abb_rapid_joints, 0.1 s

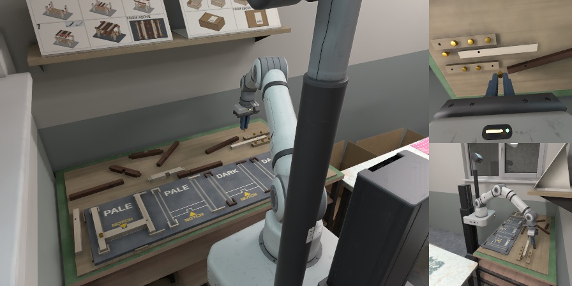R joints 27 56 64 4 53 -25, 706 -313 86, 13 -1 -99, 6 100 0, 10. Torso joints 498. Base. Camera -311 446 751, 74 -43 -51, -51 -86 -1
MoveAbsJ [26.7,55.9,64.4,3.6,52.9,-25.3], vmax, fine, tool0;
g_MoveTo 10.5;
Set_torso [498.0];
Set_base [0.0,0.0,0.0];

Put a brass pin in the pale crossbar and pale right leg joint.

MoveAbsJ [23.7,49.5,77.3,3.5,46.5,-22.6], vmax, fine, tool0;
g_MoveTo 0.0;
